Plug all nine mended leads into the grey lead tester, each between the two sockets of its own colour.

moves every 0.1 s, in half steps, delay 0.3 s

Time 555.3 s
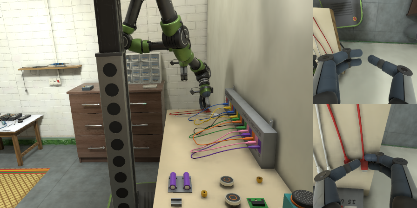C516 R564610580500600499490501599011t500482628i512508630m488514630e521506539 L540573624502600498515501599011t500515629i512487630m488486630e451509615

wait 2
R497502495
R497498495
R497490495
R497484495
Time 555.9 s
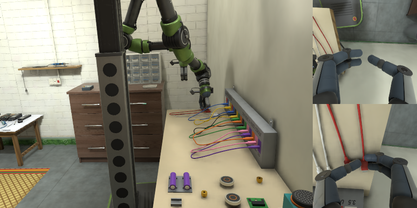C516 R564610580500600499490501599009t500484627i512507629m488512629e521506539 L540573624502600498515501599011t500515629i512487630m488486630e451509615

R499474498
R499468498
R496466497503502501500 L500498496
R494470494507502501500 L504500491498500501500
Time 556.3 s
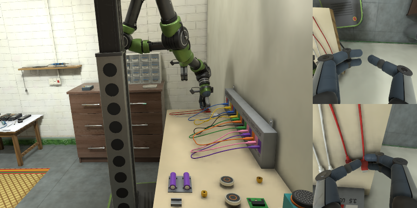C516 R564609579500600499490501599009t500484627i512508630m488513630e520507537 L541573624502600498515501599011t500515629i512487630m488486630e451509615

R491470487512504501500 L509502484496498500500
R485468476518506500500 L516504478494498501500
R480458466524510499500 L524506469489496501500
R471446454532512497500 L534508457488494502500
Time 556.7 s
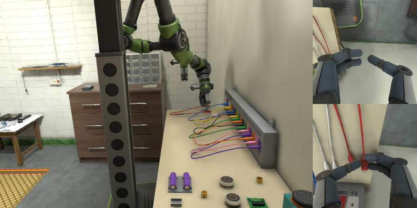C516 R563604579500600501490499600009t500484627i512508630m488513630e518509533 L541573623502600498515502599011t500515629i512487630m488486630e452509615

R463430443538516496500 L546512442485492501500
R454416429542520494500 L556520423488490502500
R443416417538528491500 L565528400490488503500
R433434407532534492500 L568536380495486503500
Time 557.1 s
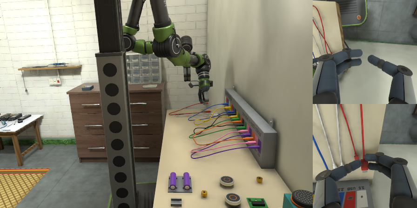C516 R561598574501599515496485599009t500484627i512508630m488513630e510515520 L545574618501600493512507599011t500515629i512487630m488486630e456511616

R426456403523540492500 L566542363499486503500
R427476405515544494500 L559546356505486502500
R434488417510544497500 L549548357510486502500
R445496430506542499500 L537552369513486502500
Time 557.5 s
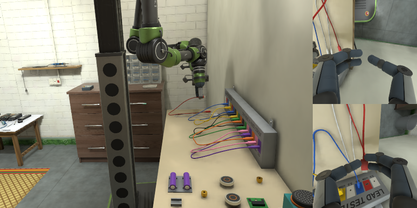C516 R552586562509594533509466594009t500484627i512508630m488513630e494518499 L556579603501599488506512599011t500515629i512487630m488486630e469515617

R455500445503536501500 L525552389513488502500
R466502457501532502500 L514550411512488501500
R474502468499526503500 L507544435512490501500
R482502478499520503500 L503536455509492500500
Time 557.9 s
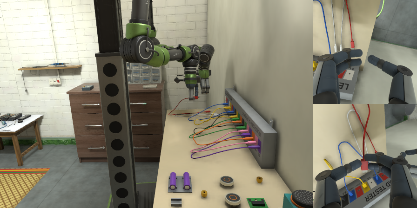C516 R543584549518592535529461587009t500484627i512508630m488513630e479515484 L564587582500600493498507600011t500515629i512487630m488486630e489518613

R488500486 L499526473507494501500
L500516487
hold
R498500501500502500500
